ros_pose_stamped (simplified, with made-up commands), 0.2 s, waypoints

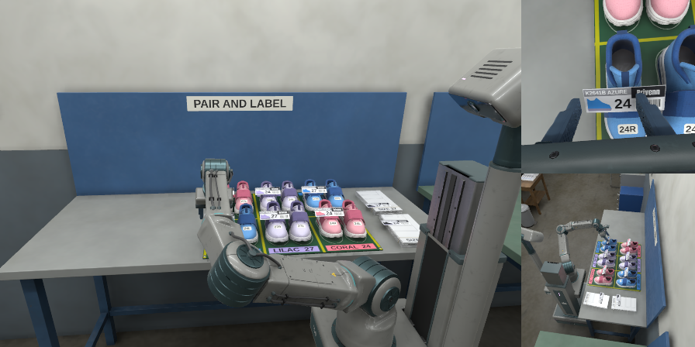R 460 -329 90, 7 -51 -86, -100 -5 -6, 66. Base. Camera 402 646 585, -9 -94 -34, -100 9 1
pose: {position: {x: 0.4598, y: -0.3285, z: 0.0904}, orientation: {x: 0.691, y: -0.672, z: 0.212, w: 0.163}}
gripper: {position: 0.0660}
base: {forward: 0.0000, left: 0.0000, turn_left: 0.000}

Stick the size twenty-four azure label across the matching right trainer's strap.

pose: {position: {x: 0.4599, y: -0.3204, z: 0.1123}, orientation: {x: 0.691, y: -0.672, z: 0.213, w: 0.162}}
base: {forward: 0.0001, left: 0.0000, turn_left: 0.000}
